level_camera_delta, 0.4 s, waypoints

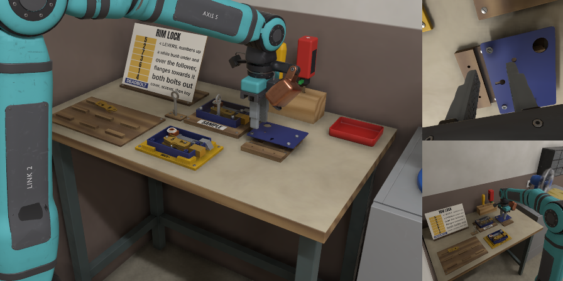R 118 519 1070, 1 100 0, 55 -1 83, 33. Camera 582, 0 47 88, 100 0 0

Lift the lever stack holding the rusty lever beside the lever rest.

R336496462500500500501
